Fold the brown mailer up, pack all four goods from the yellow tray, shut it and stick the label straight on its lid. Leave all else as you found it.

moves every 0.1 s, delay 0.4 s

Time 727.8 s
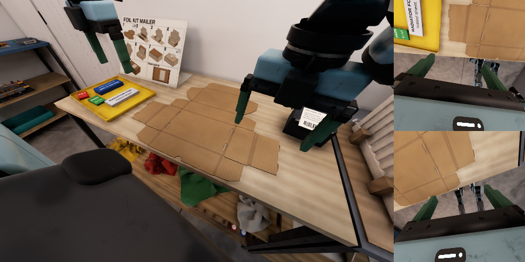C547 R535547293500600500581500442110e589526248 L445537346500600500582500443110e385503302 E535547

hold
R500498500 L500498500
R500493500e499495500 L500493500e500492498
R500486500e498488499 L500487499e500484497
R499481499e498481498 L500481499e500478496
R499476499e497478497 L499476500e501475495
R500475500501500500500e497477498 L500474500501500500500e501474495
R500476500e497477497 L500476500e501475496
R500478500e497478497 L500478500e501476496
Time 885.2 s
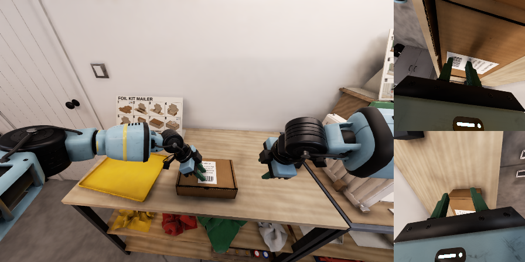C535 R561596327503593537492537408050e625530267 L509619336553585497507499600030e412553305 E505535

L501503518
L501508506
L500511500
L500510500
L500506500
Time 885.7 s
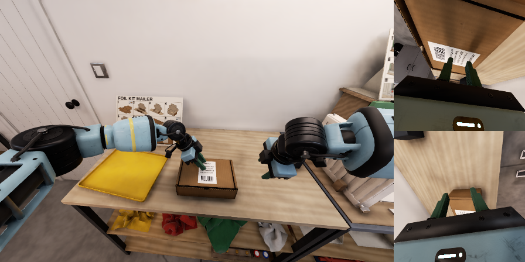C535 R561596327503593537492537408050e625530267 L510615348553585496507500600030e418554306 E505535

L500503500
L500496500
L500490500
L500490500
hold
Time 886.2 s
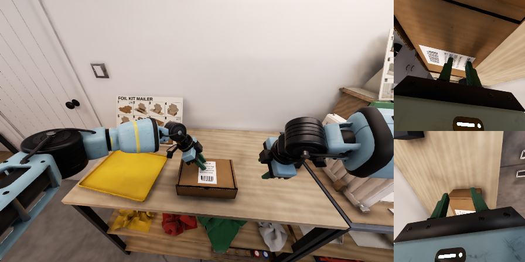C535 R561596328503593537492537408050e625530267 L510619349553585497507499600030e420556307 E505535

L500499500
hold
hold
hold
L491487497
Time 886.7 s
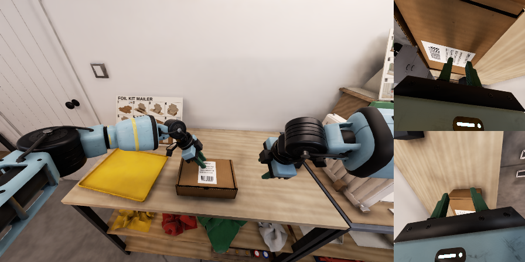C535 R561596327503593537492537408050e625530267 L510616349553585497507499600030e419555306 E505535

L480474493502500502509e479479495
L464474489505499506500e467470489
L451482484508499510514
L444486482509499511500
L443487482510498512508
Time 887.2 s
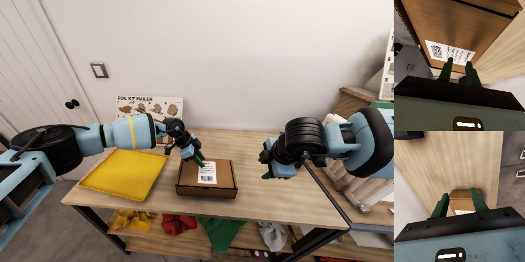C535 R561596327503593537492537408050e625530267 L507612348553585497507499600030e417553306 E505535

L443486482510498512500
L445486483509499512505e463481471
L453489485507499510500
L464491489506499508500
L480496494
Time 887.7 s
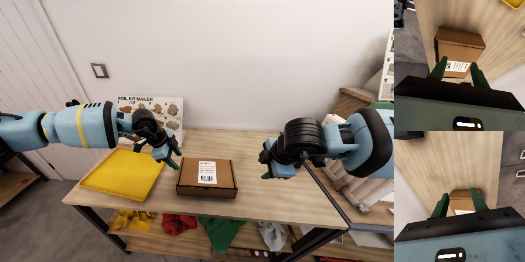C535 R561596328503593537492537408050e625530267 L480602340536592514506483598055e396539297 E505535

hold
L500500500500500501500
hold
hold
hold
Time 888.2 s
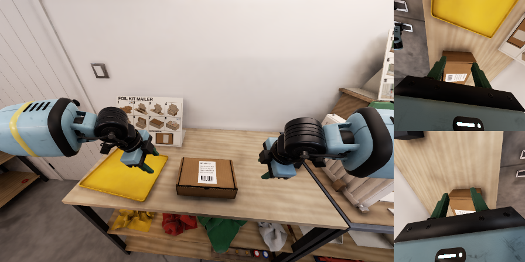C535 R561596328503593537492537408050e625530267 L461597334524594524507473596060e381534284 E505535

hold
hold
hold
hold
hold
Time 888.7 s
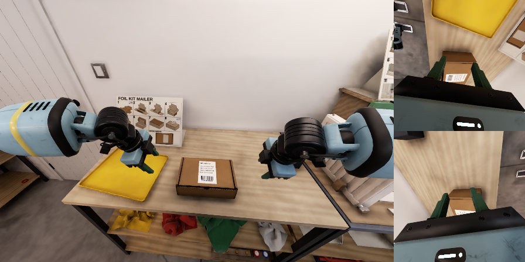C535 R561596328503593537492537408050e625530267 L461597334523594525507473596060e381533284 E505535

hold
hold
hold
hold
hold
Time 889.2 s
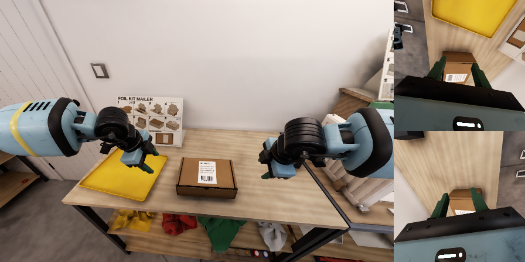C535 R561596328503593537492537408050e625530267 L461597334523594524507473596060e381534284 E505535

done
